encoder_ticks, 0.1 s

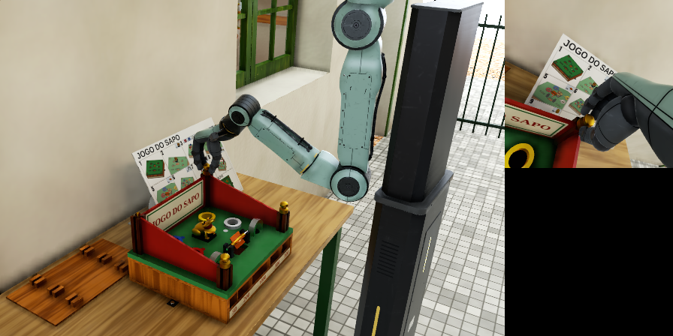R joints -17 -10 133 -20 -85 22, 490 67 227, 9 -5 -99, 98 -18 10, 21, tips 18 37 147, 31 76 150, 7 78 150, -14 52 68. Torso joints 779. Base. Camera -382 1115 857, 51 -75 -42, -82 -57 4
1852,1939,3556,1821,1086,2300,21,18,37,147,31,76,150,7,78,150,-14,52,68,779,0,0,2048

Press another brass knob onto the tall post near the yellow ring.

1852,1939,3556,1821,1086,2300,33,19,30,148,31,82,150,8,81,150,-14,49,76,779,0,0,2048
